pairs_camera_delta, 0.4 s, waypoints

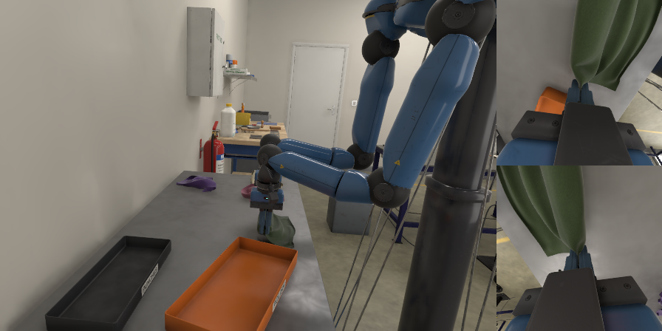R 66 142 1150, -5 97 24, -100 -7 6, 7. L 50 192 952, -6 97 24, 99 8 -6, 6. Base. Camera 469, 5 -97 -24

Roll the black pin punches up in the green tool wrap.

R: position x=-4 y=-14 z=-3 rotation rx=-0.1 ry=+0.0 rz=+0.0 grip=-2 | L: position x=-5 y=-15 z=-3 rotation rx=+0.1 ry=+0.0 rz=+0.0 grip=-4 | base forward=+0 left=+0 turn_left=+0.0
